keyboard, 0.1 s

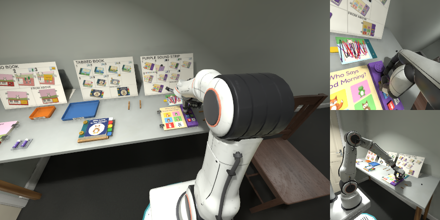R 164 610 616, 0 100 0, 65 -1 76, 0, tips 25 53 155, 26 79 157, 9 64 89, -14 61 79, -31 59 72. Base. Camera 639, 0 70 71, 100 0 0

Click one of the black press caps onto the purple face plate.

> thumb 1 -1 0
